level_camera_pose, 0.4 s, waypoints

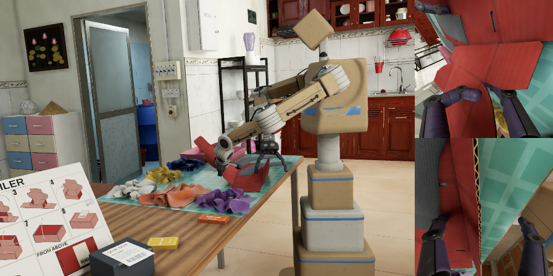R 285 469 1772, -2 97 -25, 98 -3 -20, 126, tips 0 -75 146, 0 74 146. L 38 432 1673, -4 57 82, -36 76 -54, 0, tips 0 2 147, 0 -12 108. Base. Camera 1287, -1 16 99, 100 7 0
R571617693498597475598497480126t500500500i500500500 L509608668496557582464576446000t500500500i500500500 B500500500

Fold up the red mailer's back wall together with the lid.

R571619693502597475598493480117t500505502i500501500 L518605666483544588441567455000t500496498
